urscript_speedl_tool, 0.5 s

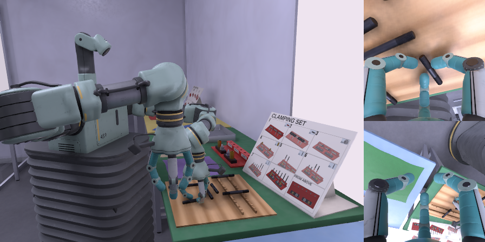R -30 276 577, 0 100 0, -9 0 100, 40, tips 0 -29 147, 24 14 147, -24 14 147. L 39 474 886, 0 100 0, 31 0 -95, 26, tips 0 21 133, 18 -10 133, -18 -10 133. Base. Camera 486, -1 20 98, 100 3 0

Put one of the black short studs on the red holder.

speedl(in_tool([0.000, 0.000, 0.000, 0.00, 0.00, 0.00]), a=5) # right
rq_move(183) # right
set_thumb([0.000, 0.000, 0.000]) # right
set_index([0.000, 0.000, 0.000]) # right
set_middle([0.000, 0.000, 0.000]) # right
speedl(in_tool([0.001, 0.002, 0.009, 0.00, 0.00, 0.00]), a=5) # left
rq_move(209) # left
set_thumb([0.000, 0.000, 0.000]) # left
set_index([0.000, 0.000, 0.000]) # left
set_middle([0.000, 0.000, 0.000]) # left
set_base([0.000, 0.000, 0.000])
